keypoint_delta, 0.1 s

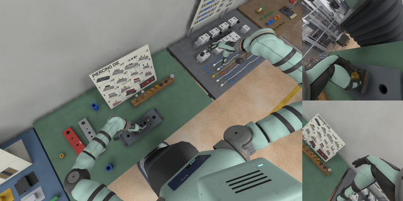R 361 540 446, 0 100 0, -61 0 79, 81, tips 13 -10 103, 20 89 104, 5 90 105. L -30 914 144, 0 100 0, -100 0 -5, 18, tips 13 -22 104, 20 -51 105, 6 -55 105. Base. Camera 1844, 8 93 36, 100 -8 0

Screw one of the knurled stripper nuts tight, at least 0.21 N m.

R500500500t500500500i500500500m500500500 L498499501516501504484501497t503469487i497516494m499514493 B500500500
